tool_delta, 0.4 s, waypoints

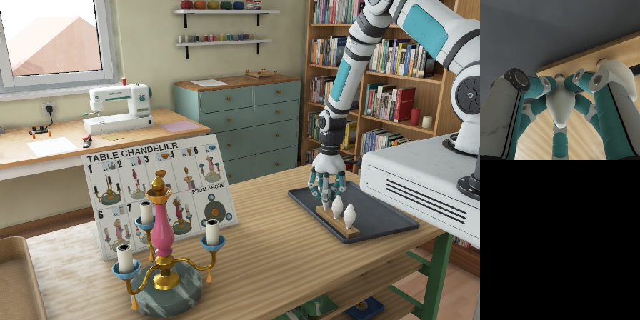R 281 553 1180, -1 100 0, -82 0 -57, 28, tips 0 -21 146, 21 -7 146, 14 18 146, -13 18 146, -20 -7 146. Base. Camera 628, 0 34 94, 100 1 0

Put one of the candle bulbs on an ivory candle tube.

R509523433500500485485t500514493i482506489m488484489r512484489l519506489 B500500500
